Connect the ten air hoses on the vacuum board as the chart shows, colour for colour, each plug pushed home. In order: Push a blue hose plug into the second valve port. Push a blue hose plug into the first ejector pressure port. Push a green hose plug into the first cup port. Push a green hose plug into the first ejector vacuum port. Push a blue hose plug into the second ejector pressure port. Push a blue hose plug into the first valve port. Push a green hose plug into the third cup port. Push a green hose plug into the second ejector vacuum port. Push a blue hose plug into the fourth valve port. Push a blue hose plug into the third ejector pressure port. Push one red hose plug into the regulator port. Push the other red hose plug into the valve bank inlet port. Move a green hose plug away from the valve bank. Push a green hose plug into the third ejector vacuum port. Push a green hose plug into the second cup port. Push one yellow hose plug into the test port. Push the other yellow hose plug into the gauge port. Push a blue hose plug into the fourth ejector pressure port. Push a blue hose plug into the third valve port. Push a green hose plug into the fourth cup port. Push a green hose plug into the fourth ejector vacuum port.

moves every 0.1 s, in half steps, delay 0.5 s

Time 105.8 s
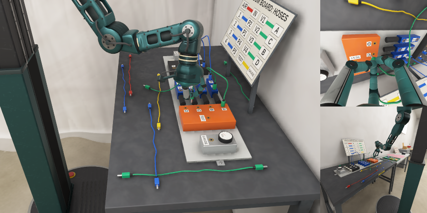C533 R528634473519589541535455582001t500500645i512507651m489506651e460585485

R500506500i462483466m538484465
Ri462483465m539483464
Rt500505498i462483465m539483464
Ri462484466m539483464
Rt500504498i462484466m538484465
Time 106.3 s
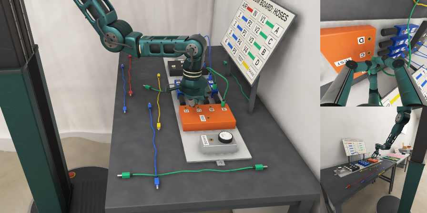C533 R533641478525581553535441573001t500500645i512507651m489506651e462583482

Rt500504498i463485468m538485467
R500504500502500499500t500503498i463485468m537485467
R497508499t500503499i464485469m537485468
R497512499502500499500t500502500i463485469m537485468
R500514500i462484466m538485465
R501516502i463485468m538485467
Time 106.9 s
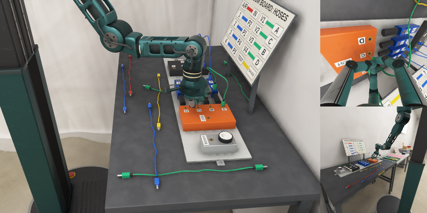C533 R533642478525581553535442573001t500499646i512507651m489506651e462583482

R501516502i463485469m537486468
R500518504t500501499i464486469m537486468
R501522506t500501500i464486470m537486469
R501522506i464486470m537487469
R500526504t500502500i462485467m539485465
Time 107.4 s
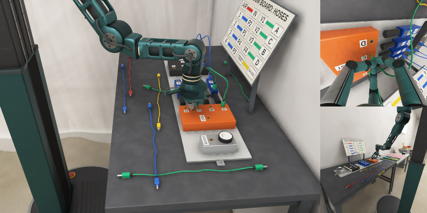C533 R533644478526580554534440573002t500499646i512507651m489506651e462583482

R500528507i462484466m540484464
R501526506t500515488i467481472m534481470
Rt500515489m533481471
Rt500514489
Rt500514489i466480470m535480468
